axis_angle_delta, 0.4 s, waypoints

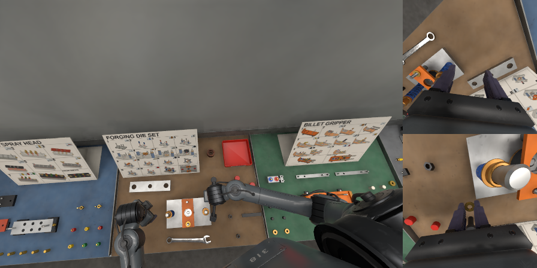R 209 -93 71, 0 0 -100, 42 91 0, 22. L 292 196 147, 0 0 -100, 94 35 0, 66. Base. Head -29 69. Camera 209 -27 996, 32 -17 -93, -48 -88 0

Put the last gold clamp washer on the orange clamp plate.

right position: 2.4 7.5 3.9; rotation: 0.20 0.97 -0.11 0.3; gripper: 0.0
left position: 0.0 0.0 0.0
base: 0.0 0.0 0.0
head: -0.7 -0.1
